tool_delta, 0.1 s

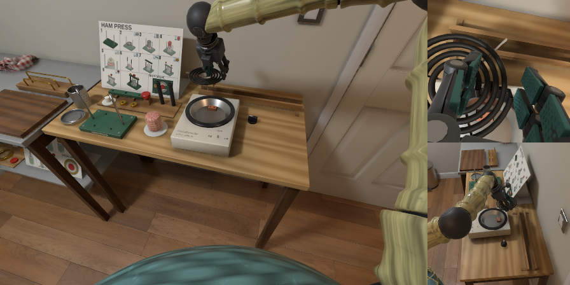R 13 375 727, 20 87 46, 92 0 -39, 51. Camera 1400, 0 73 68, 100 0 0

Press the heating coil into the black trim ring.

R489498492517500471490
